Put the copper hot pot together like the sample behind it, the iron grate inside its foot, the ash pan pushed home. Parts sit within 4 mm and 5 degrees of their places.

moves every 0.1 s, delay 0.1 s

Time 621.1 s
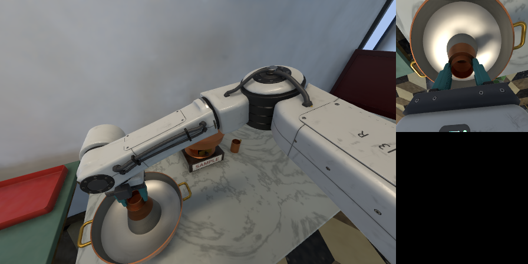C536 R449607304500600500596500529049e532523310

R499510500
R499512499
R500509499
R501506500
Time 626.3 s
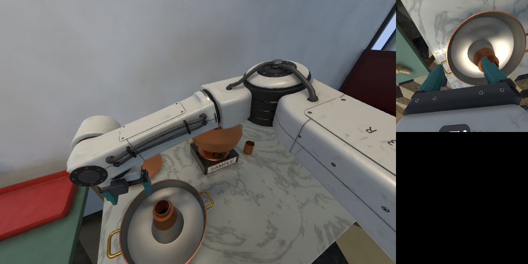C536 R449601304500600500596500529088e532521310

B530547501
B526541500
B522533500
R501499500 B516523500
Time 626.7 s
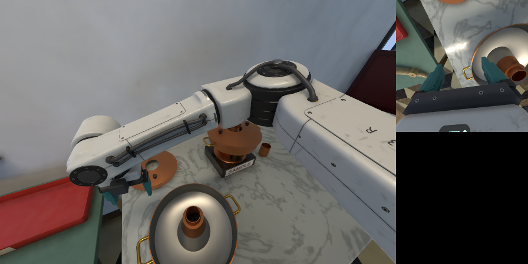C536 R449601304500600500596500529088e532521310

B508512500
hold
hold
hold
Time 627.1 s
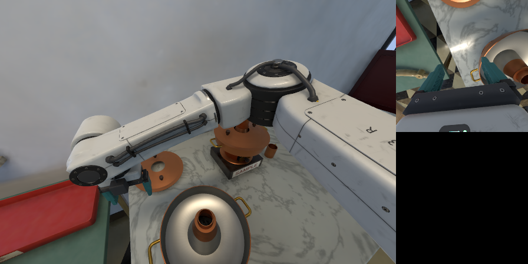C536 R449601304500600500596500529088e532521310

hold
hold
R501509509500504501500
R502519520500509502500
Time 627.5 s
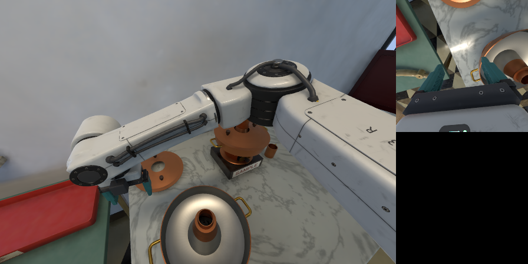C536 R449601304500600500596500529088e532521310

R503528531499517503500
R503531536499526505500e509523504
R504532538500531506500e510521503
R504529537501533506500e509519503
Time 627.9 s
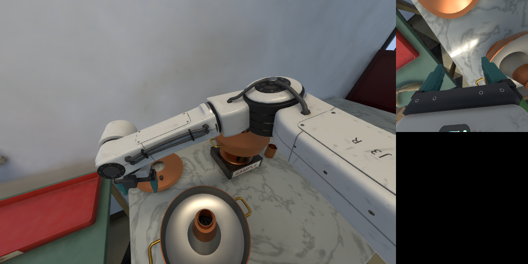C536 R450612315496600500600504505088e535530311

R503528534502533506500
R503524534503533506500
R504527534503533506500
R503528534504533506500e502521498
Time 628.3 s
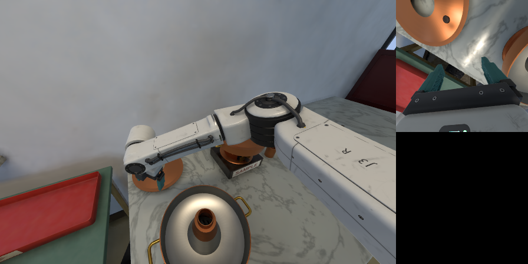C536 R451623330488599506590513459088e538537312

R503531535504533505500e496522496
R502534534505532504500e491525494
R502537531505528503500e488529492
R501534525504521503500e486527492
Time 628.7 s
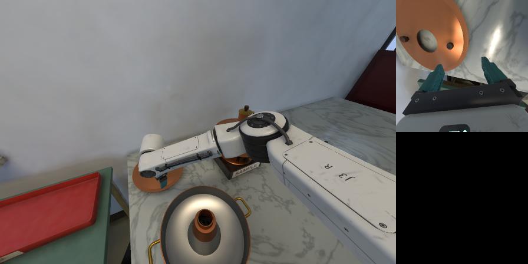C536 R452637345487598517560521423088e537548311

R500527517503513502500
R499519509
R498509503501501500500
R499503501
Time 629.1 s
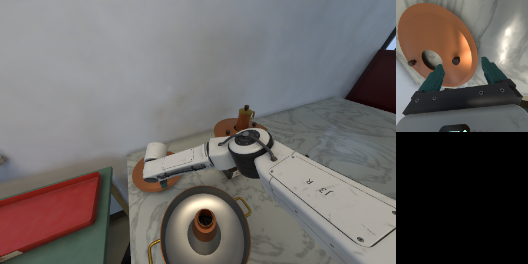C536 R453648353489597523542526413088e532557307

hold
hold
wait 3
R499499500
hold
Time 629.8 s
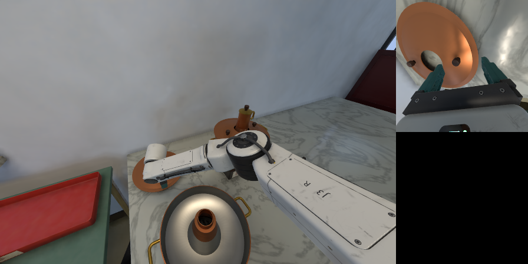C536 R452649353489597524542526413088e531558307

hold
hold
R498508501
R496517502
R497523501499500500500
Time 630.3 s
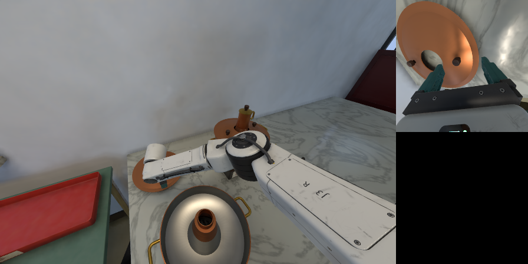C536 R452650353489597524542526413088e530558307

R499523500
R500519500
R500514500
R500507500
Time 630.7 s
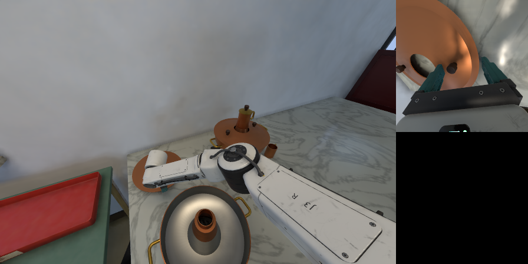C536 R451660353489597522542525413088e526565303

hold
hold
R500500500500500500460
R500500500500500500460
R500500500500500500460
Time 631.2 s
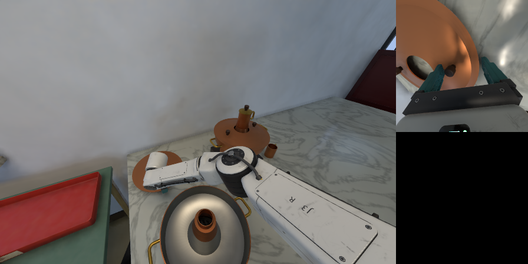C536 R451661353489597523542526413088e525566302

hold
R500500500500500500460
R500500500500500500460
R500500500500500500490
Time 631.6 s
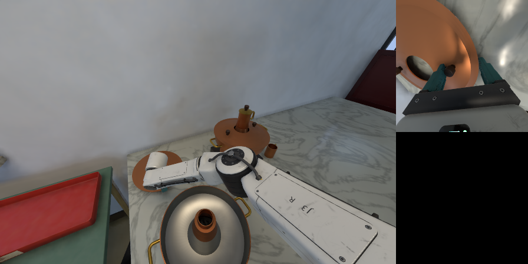C536 R451661353489597523542526413076e525567302

R500500500500500500490
R500500500500500500490
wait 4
R500489500e503490505
R501476500501499500500e511481510
R504460499501497500500e523472515
